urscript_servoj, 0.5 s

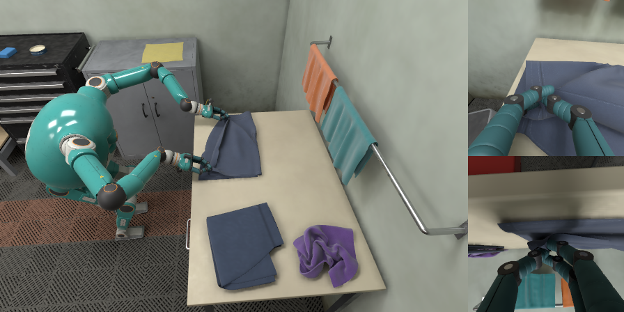R joints 100 88 -77 130 21 -67 5, 619 -278 837, 88 -8 -48, 10 100 1, 0, tips 0 -3 145, 12 7 148, -12 -1 146. L joints 119 52 -92 92 -158 56 5, 764 75 843, 91 -9 -41, -10 -100 1, 0, tips 0 -2 142, 12 4 144, -12 -16 144. Torso joints 303. Base. Camera 602 -1091 1802, 12 66 -74, 98 -18 0
servoj([1.7487, 1.5428, -1.3459, 2.2673, 0.3680, -1.1747, 0.0927]) # right
rq_move(255) # right
set_thumb([0.000, -0.003, 0.145]) # right
set_index([0.012, 0.007, 0.148]) # right
set_middle([-0.012, -0.001, 0.146]) # right
servoj([2.0802, 0.9038, -1.6060, 1.6063, -2.7554, 0.9812, 0.0918]) # left
rq_move(255) # left
set_thumb([0.000, -0.002, 0.142]) # left
set_index([0.012, 0.004, 0.144]) # left
set_middle([-0.012, -0.016, 0.144]) # left
set_torso([0.303])
set_base([0.000, 0.000, 0.0000])

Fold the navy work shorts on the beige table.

servoj([1.7257, 1.5587, -1.3473, 2.3128, 0.3183, -1.1978, 0.1251]) # right
set_thumb([0.000, 0.019, 0.132]) # right
set_index([0.012, -0.014, 0.138]) # right
set_middle([-0.012, -0.016, 0.137]) # right
servoj([2.0888, 0.9098, -1.6219, 1.6251, -2.7592, 0.9886, 0.1101]) # left
set_thumb([0.000, -0.018, 0.131]) # left
set_index([0.012, 0.016, 0.137]) # left
set_middle([-0.012, -0.005, 0.140]) # left
set_base([0.000, 0.000, -0.0002])
